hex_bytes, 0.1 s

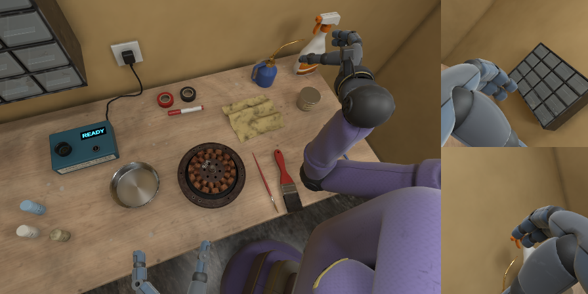R 246 374 428, -51 45 74, 80 -7 59, 83, tips 17 -11 104, 26 92 107, 7 92 107. L -46 426 18, -17 3 98, 98 4 17, 83, tips 17 11 104, 26 -92 107, 7 -92 107. Camera 793, 6 90 44, 100 -7 0

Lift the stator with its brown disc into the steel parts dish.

7FC8018028007FF80000080080D8008007F38008007F38007FF8008008007FF8000008007F380080080D80080080D800
